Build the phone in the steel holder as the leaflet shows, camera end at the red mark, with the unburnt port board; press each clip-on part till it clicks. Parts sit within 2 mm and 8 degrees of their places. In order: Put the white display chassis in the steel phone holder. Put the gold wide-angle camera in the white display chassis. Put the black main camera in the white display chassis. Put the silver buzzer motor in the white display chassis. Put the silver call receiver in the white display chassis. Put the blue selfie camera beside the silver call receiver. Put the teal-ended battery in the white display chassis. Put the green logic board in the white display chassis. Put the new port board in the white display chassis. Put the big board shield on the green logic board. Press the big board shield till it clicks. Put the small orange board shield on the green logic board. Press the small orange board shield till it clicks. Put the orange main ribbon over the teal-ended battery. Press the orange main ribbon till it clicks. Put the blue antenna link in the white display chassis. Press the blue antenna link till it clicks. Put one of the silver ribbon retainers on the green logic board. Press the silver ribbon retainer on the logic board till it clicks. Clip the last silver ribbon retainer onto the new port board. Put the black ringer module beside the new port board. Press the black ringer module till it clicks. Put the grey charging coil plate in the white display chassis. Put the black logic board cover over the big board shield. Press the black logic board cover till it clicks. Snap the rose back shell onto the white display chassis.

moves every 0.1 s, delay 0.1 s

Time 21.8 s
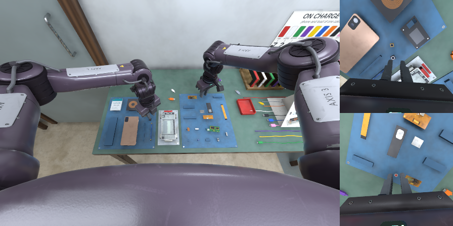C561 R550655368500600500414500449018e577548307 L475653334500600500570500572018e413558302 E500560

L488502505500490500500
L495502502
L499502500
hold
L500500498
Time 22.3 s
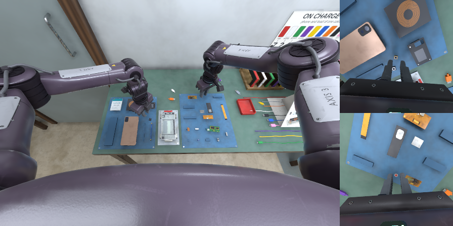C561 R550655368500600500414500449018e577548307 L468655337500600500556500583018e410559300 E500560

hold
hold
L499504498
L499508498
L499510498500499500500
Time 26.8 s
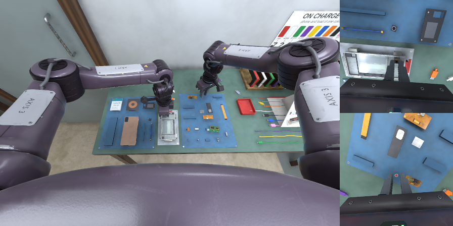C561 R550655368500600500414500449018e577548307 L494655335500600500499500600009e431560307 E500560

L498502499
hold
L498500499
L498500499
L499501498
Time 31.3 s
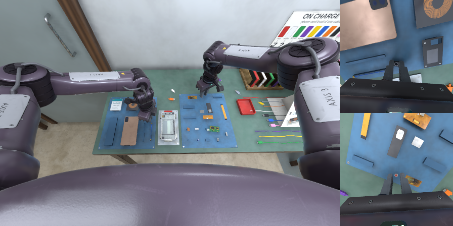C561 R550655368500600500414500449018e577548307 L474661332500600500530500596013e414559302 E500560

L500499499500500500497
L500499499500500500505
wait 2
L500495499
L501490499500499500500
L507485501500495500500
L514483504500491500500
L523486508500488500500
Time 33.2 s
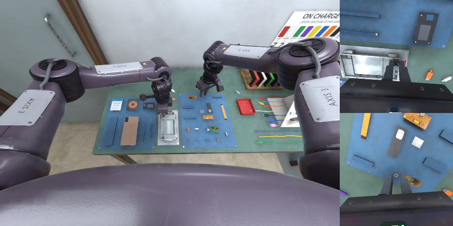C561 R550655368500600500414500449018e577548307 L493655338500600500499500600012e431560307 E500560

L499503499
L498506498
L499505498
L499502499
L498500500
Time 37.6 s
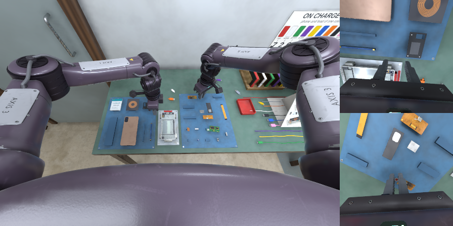C561 R545654363500600500420500440009e577547307 L479652342500600500499500600049e422557306 E500560

R467492463500482500500e500489500 L448497511500500500533
R467495461499483500500e495490502 L448498511
R466497461499483500500 L449500512
R466498462500482500500 L449501512
R467499462500482500500 L449503510
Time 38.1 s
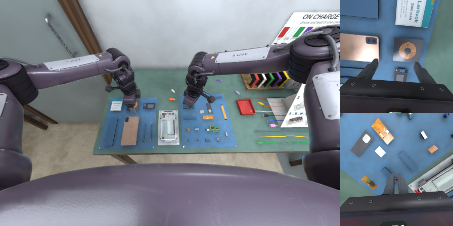C561 R529652345500600500442500419009e579542307 L454652348500600500499500600089e407554299 E500560

R467499462500483500500 L450503511
R467500462500483500500e481499504 L455504510
R467501461499482500500e476499504 L462504509e495500495
R468502461499482500500e474501504 L474503506e500498499
R468503463500483501500e472503504 L485501503e502498501
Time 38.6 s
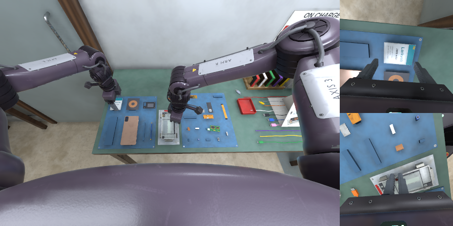C561 R509651323501600500476500403009e570540309 L427653355500600500499500600089e399553294 E500560

R472505465500485501500 L494503499
R476503471500487500500 L499502500
R483502479500490500500
R490502487500494500500
R496503494
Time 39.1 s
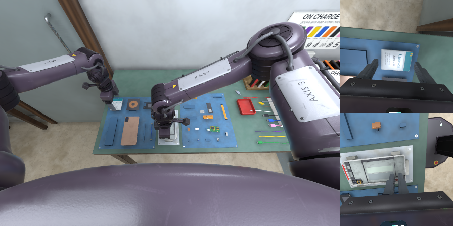C561 R496654308500600500500500400009e557542310 L424655356500600500499500600089e399553294 E500560

R500503498
hold
hold
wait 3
R502500500
hold
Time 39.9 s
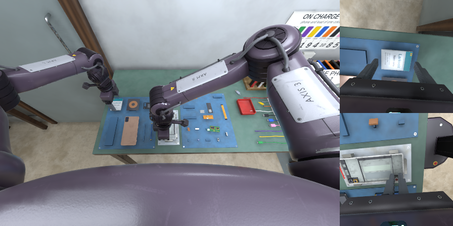C561 R495655307500600500501500400009e556543310 L424655356500600500499500600089e399553294 E500560

hold
hold
R500503499
R500506499
R500505499
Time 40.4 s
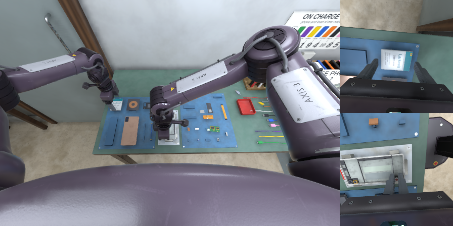C561 R495656307500600500501500400009e555544310 L424655356500600500499500600089e399553294 E500560

hold
R500500499
R499500499
hold
R501500499
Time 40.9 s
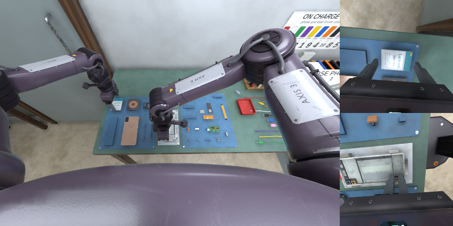C561 R494657307500600500501500400009e555545310 L424655356500600500499500600089e399553294 E500560

R501501499
hold
hold
R501500499500500501510
R501500499500500501506
R501500499500500500500
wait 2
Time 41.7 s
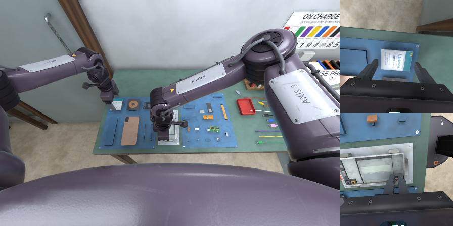C561 R494658307500600500501500400015e555545310 L424655356500600500499500600089e399553294 E500560

hold
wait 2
R501496499
R503491499500500500509
R512488498
R524489497e522487500
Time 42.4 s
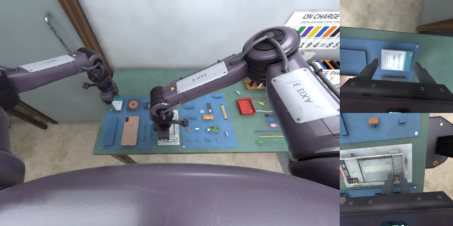C561 R495655307500600500501500400015e556544310 L425655356500600500499500600089e399553294 E500560

R539491497500501500500e534485498
R550494496500502500500e542487495
R555496495
R555497495500501500500e553498486
R554499494500502500500e560510479
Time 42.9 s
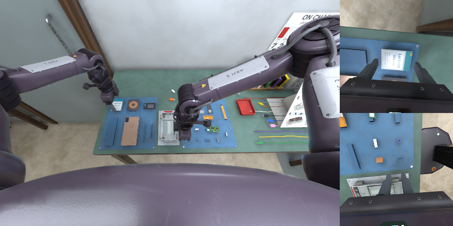C561 R519652306500600500499500400024e575538308 L424656356500600500499500600089e399554294 E500560

R555500494e561513472
R556502494500501500500e558511466
R555503495500501500500e553511462
R550505495e545512461
R543506496500501499500e534510466
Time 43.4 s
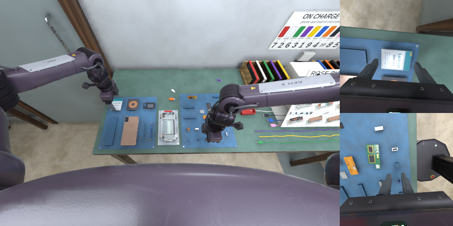C561 R546652303499600500497500400024e608543291 L424655356500600500499500600089e398553294 E500560

R530504497e521506476
R517503499e512505486
R507503499500501500500e505506493
R502503499e501506498
Re499503501
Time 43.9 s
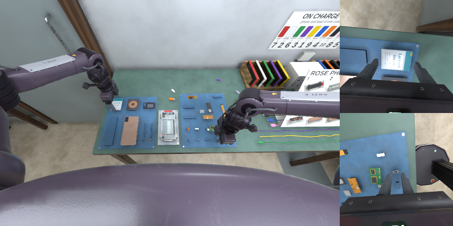C561 R560655302499600500495500400024e619546278 L424655356500600500499500600089e398553294 E500560

hold
hold
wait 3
R499500499
hold
hold
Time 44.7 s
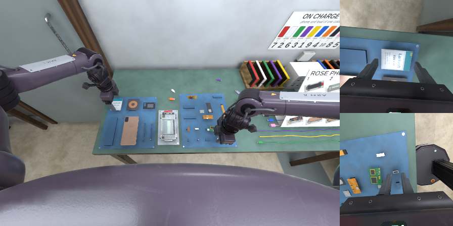C561 R560655302500600500495500400024e619547278 L424655356500600500499500600089e398553294 E500560

hold
R500502499500497500500
R500505499500495500500
R500506500500496500500
R499506500
R499505499500499500500
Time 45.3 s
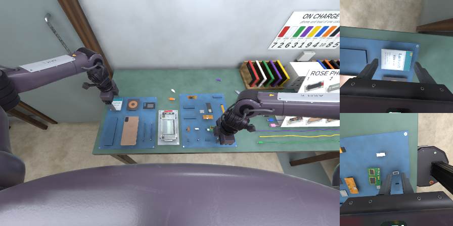C561 R560657302500600500500500400024e618548279 L424655356500600500499500600089e398553294 E500560

R500504499
hold
hold
R500499499501500500484
hold
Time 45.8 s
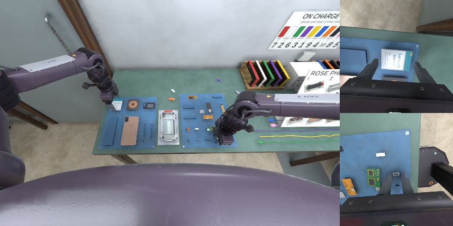C561 R560659303500600500501500400024e618549279 L424655356500600500499500600089e398553294 E500560

hold
hold
hold
hold
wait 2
R500495499
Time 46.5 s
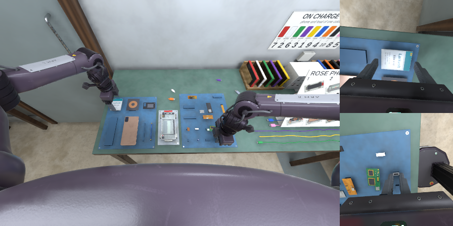C561 R560659303500600500501500400014e618549279 L424655356500600500499500600089e398553294 E500560

R498490500500498500500
R491486504500490500500
R482485509500482500500
R471488516500476499500
R462492521500472499500
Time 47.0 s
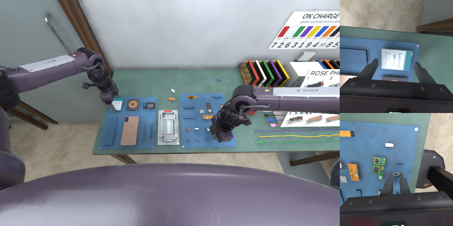C561 R554653306500600500520500402014e616547282 L424655356500600500499500600089e398553294 E500560

R458495523500470500500
R457496523500470500500e459496533
R457497523500469500500e456494530
R457498523500469500500e456495526
R457499523500470501500e455498522
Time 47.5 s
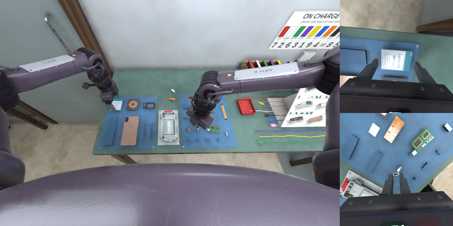C561 R531651319500600500571499429014e595545300 L424655356500600500499500600089e399553294 E500560

R458500523501470501500
R458501523501470500500
R459503522500471500500
R462503520500473501500
R468503517501477501500
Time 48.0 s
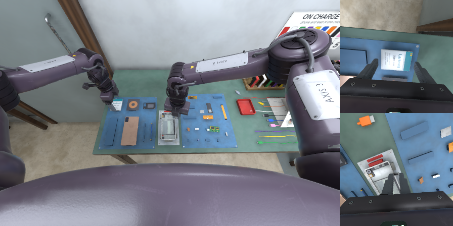C561 R508653332500600499598499479014e569545309 L424656356500600500499500600089e399553294 E500560

R479503512501484500500
R488502507500490500500
R495502503
R500502500501499501500
hold
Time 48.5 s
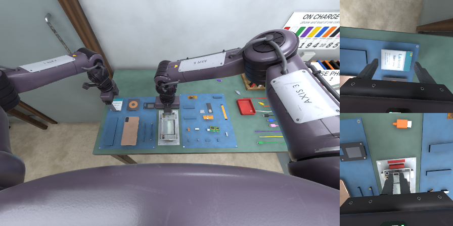C561 R499655337500600500600500501014e556546310 L425656356500600500499500600089e399553294 E500560

R502500499500500500500
hold
hold
hold
hold
hold
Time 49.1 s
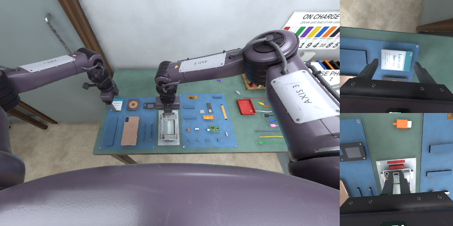C561 R499655337500600500600500501014e557546310 L424656356500600500499500600089e399553294 E500560

R502499498
hold
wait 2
R501503500
R500507500
R500505499
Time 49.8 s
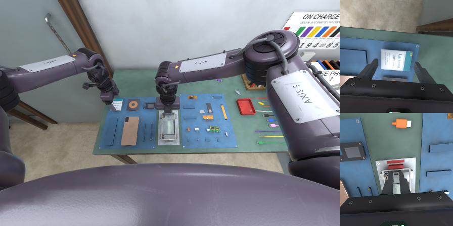C561 R499655337500600500600500501014e557546310 L424656356500600500499500600089e399553294 E500560

R500502499
R501500500
R501500501
hold
R501500499
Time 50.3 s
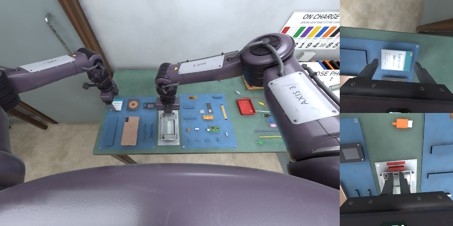C561 R499657338500600500600500501014e556547310 L424656356500600500499500600089e399553294 E500560

R501501499
R501502499
hold
hold
R501500499500500500510
R501500499500500500504
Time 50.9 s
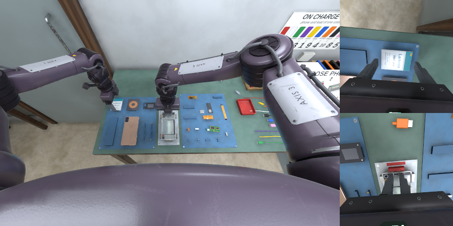C561 R499658338500600500600500501014e556548310 L424656356500600500499500600089e399553294 E500560

hold
hold
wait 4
R500500495
R501499492
R502497491
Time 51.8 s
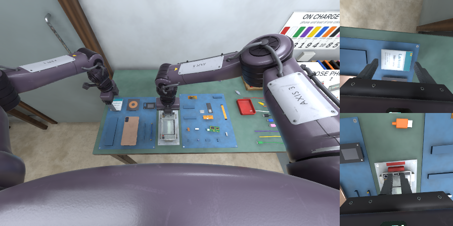C561 R499658338500600500600500501018e556548310 L424656356500600500499500600089e399553294 E500560

R503494494
R503491497
R503490498500500500497
R509492492500501500500e508493500
R517494484500503500500e517492500
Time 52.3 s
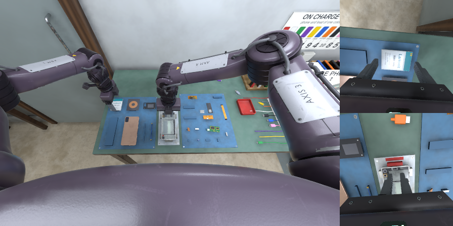C561 R500655335500600500600500501018e558546310 L424656356500600500499500600089e399553294 E500560

R528495474500504500500
R535494467500504500500
R539497464500504500500
R539499464500504500500
R539501463500504500500
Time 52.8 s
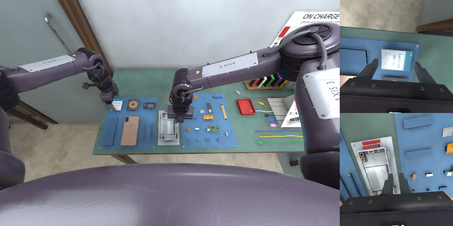C561 R515652321500600500600500494015e575541308 L424655356500600500499500600089e399553294 E500560

R538502464499504500500e536499486
R535504467499504500500e531499486
R530504471500504500500e528505486
R521504479e523510488
R513504487500501500500e516511491
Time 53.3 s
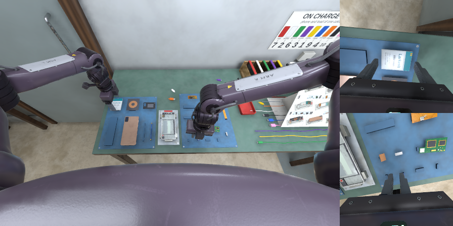C561 R534653303500600500599500487015e595541300 L424655356500600500499500600089e399553294 E500560

R506503495e508507497
R502503498
hold
hold
R501500499
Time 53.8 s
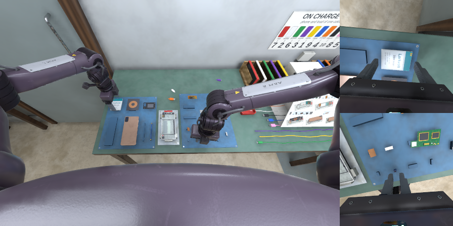C561 R537655300500600500599500486015e599545298 L424655356500600500499500600089e399553294 E500560

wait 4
R500500500
hold
hold
R500499499
hold
R500500499500498500500
R500501499500495500500
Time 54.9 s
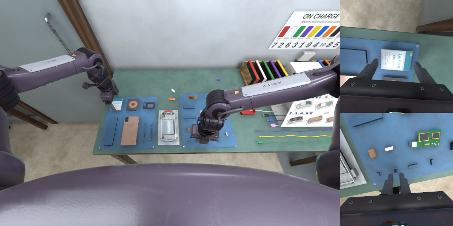C561 R537655300500600500599500486015e599545298 L424655356500600500499500600089e399553294 E500560

R500502499500493500500
R499502499500492500500
R499503499500494500500
R500506499
R501507499
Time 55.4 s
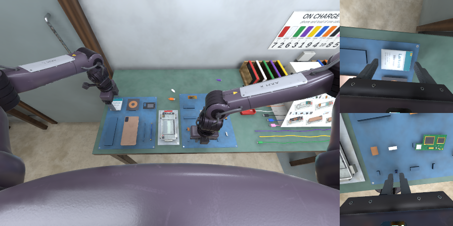C561 R537656300500600500600500496015e598545298 L424655356500600500499500600089e399553294 E500560

R501505499
R500502500
hold
R500500499
R501500499500500500491
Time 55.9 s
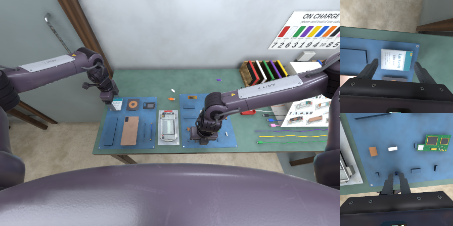C561 R537659300500600500600500497015e597547299 L424655356500600500499500600089e399553294 E500560

hold
hold
R500499499
hold
hold
hold
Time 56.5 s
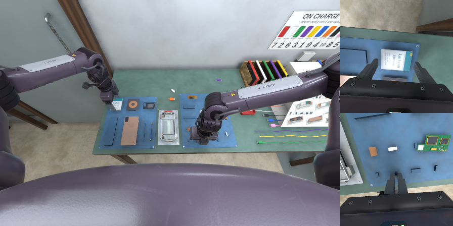C561 R537659300500600500600500497007e597547299 L424655356500600500499500600089e399553294 E500560

hold
R500495499
R499490500
R494486507
R487485515500499500500
R477488525
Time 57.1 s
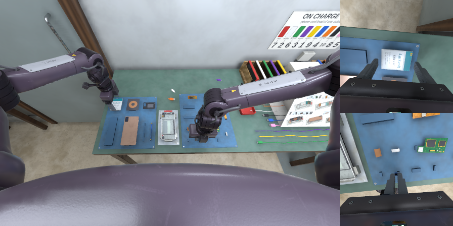C561 R534654303500600500600500498007e597545299 L424655356500600500499500600089e398553294 E500560

R470492533500499500500
R467496536e465498516
R466498536500499500500
R466499537
R467500535501499500500
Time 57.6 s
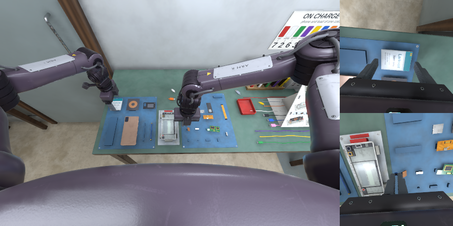C561 R518651321500600499600500500007e581543306 L424655356500600500499500600089e399553294 E500560

R471502532501499500500
R476503527
R483503519
R490503512
R497503505
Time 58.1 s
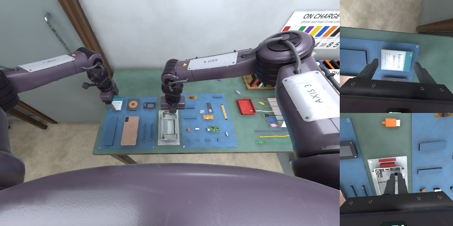C561 R504653336501600500600499500007e564546310 L424655356500600500499500600089e399553294 E500560

R500502500
R501501499
hold
R501500499500499500500
hold
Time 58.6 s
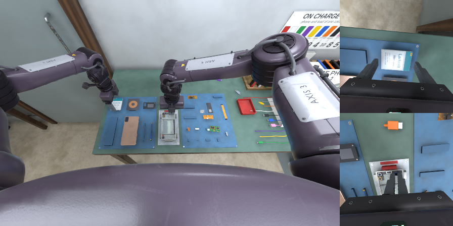C561 R504654337500600500600500500007e562547310 L424655356500600500499500600089e399553294 E500560

hold
hold
hold
R502498498
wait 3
R501504500
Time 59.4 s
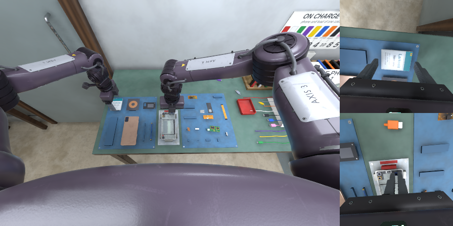C561 R504654337500600500600500501007e562547310 L424655356500600500499500600089e399553294 E500560

R500507500
R500505499
hold
R501500500
R501500501
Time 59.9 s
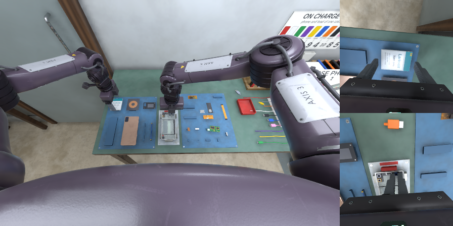C561 R504656337500600500600500501007e561548310 L424655356500600500499500600089e399553294 E500560

hold
R501501500
hold
R501501499
hold
